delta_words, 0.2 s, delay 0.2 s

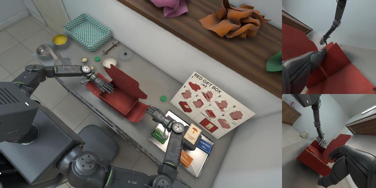R 130 841 229, -37 86 34, -64 -51 58, 62, tips 13 2 104, 17 76 105, 3 76 105, -10 77 102, -23 78 90. L -192 953 432, 41 81 -42, -72 57 40, 22, tips 39 -89 62, 22 -118 84, 4 -129 85, -15 -122 82, -34 -103 72. Base. Camera 967, 8 91 41, 100 -8 0

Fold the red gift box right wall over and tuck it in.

R right 20 down 19 near 13 cw 1 open 1t500500500i500500500m500500500r500500500l500500500 L down 8 near 1 tipnear 1 tipleft 1 open 2t504501501i500498497m500500500r500501501l499504504 B500500500
